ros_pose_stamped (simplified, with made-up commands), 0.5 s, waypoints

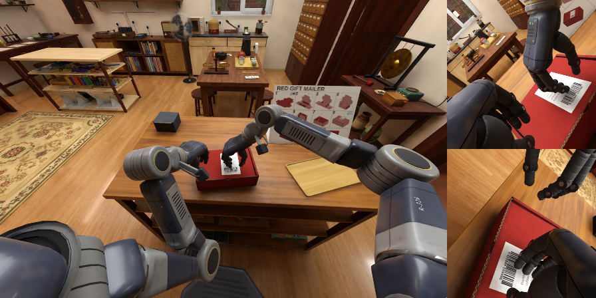R 493 18 924, 1 -12 -99, -6 99 -12, 26, tips 15 26 124, 21 68 126, 4 68 126, -12 67 122, -28 70 109. L 431 134 978, 22 -6 -97, -94 25 -22, 16, tips 15 -31 124, 21 -62 125, 4 -62 125, -12 -62 121, -27 -64 109. Base. Camera 115 12 1392, 69 10 -71, 14 -99 0
right_pose: {position: {x: 0.4926, y: 0.0178, z: 0.9242}, orientation: {x: -0.030, y: 0.998, z: -0.060, w: 0.003}}
right_gripper: {position: 0.0264}
right_thumb: {thumb_x: 0.0151, thumb_y: 0.0264, thumb_z: 0.1242}
right_index: {index_x: 0.0208, index_y: 0.0679, index_z: 0.1257}
right_middle: {middle_x: 0.0041, middle_y: 0.0675, middle_z: 0.1255}
right_ring: {ring_x: -0.0123, ring_y: 0.0675, ring_z: 0.1219}
right_little: {little_x: -0.0277, little_y: 0.0700, little_z: 0.1092}
left_pose: {position: {x: 0.4310, y: 0.1345, z: 0.9782}, orientation: {x: -0.606, y: 0.787, z: -0.090, w: 0.067}}
left_gripper: {position: 0.0158}
left_thumb: {thumb_x: 0.0147, thumb_y: -0.0314, thumb_z: 0.1241}
left_index: {index_x: 0.0210, index_y: -0.0622, index_z: 0.1254}
left_middle: {middle_x: 0.0040, middle_y: -0.0623, middle_z: 0.1253}
left_ring: {ring_x: -0.0123, ring_y: -0.0625, ring_z: 0.1214}
left_little: {little_x: -0.0273, little_y: -0.0645, little_z: 0.1092}
base: {forward: 0.0000, left: 0.0000, turn_left: 0.000}

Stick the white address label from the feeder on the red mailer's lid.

right_pose: {position: {x: 0.4817, y: 0.0155, z: 0.9071}, orientation: {x: -0.030, y: 0.998, z: -0.061, w: 0.002}}
right_gripper: {position: 0.0262}
right_thumb: {thumb_x: 0.0152, thumb_y: 0.0263, thumb_z: 0.1243}
right_index: {index_x: 0.0208, index_y: 0.0669, index_z: 0.1257}
right_middle: {middle_x: 0.0041, middle_y: 0.0680, middle_z: 0.1258}
right_little: {little_x: -0.0276, little_y: 0.0698, little_z: 0.1092}
left_pose: {position: {x: 0.4307, y: 0.1345, z: 0.9785}, orientation: {x: -0.606, y: 0.787, z: -0.090, w: 0.068}}
left_gripper: {position: 0.0164}
left_thumb: {thumb_x: 0.0146, thumb_y: -0.0315, thumb_z: 0.1241}
left_middle: {middle_x: 0.0040, middle_y: -0.0624, middle_z: 0.1253}
left_ring: {ring_x: -0.0122, ring_y: -0.0626, ring_z: 0.1215}
left_little: {little_x: -0.0274, little_y: -0.0646, little_z: 0.1092}
